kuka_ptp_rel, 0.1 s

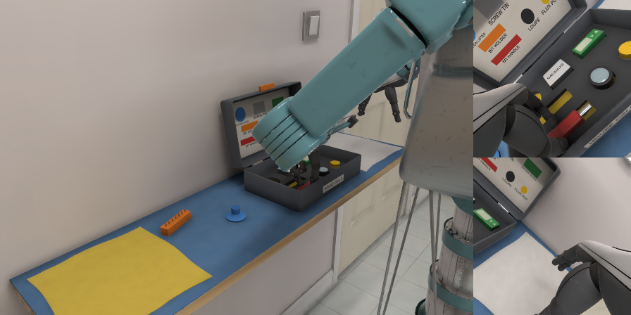R joints -4 53 -16 134 22 -72 45, 368 -289 138, 0 0 -100, 100 0 0, 96, tips 15 -12 123, 21 106 124, 4 106 125. L joints 42 28 -79 107 18 -81 77, 376 75 41, -19 0 -98, -98 2 19, 11, tips 15 -28 124, 16 -65 125, 7 -44 63. Torso joints 397. Base. Camera -137 835 488, 65 -65 -38, -72 -70 -3

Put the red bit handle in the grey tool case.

L: GRIP(19.7)
L: SET_index({index_x -0.1, index_y -0.9, index_z 0.8})
L: SET_middle({middle_x 0.0, middle_y -0.7, middle_z 1.6})
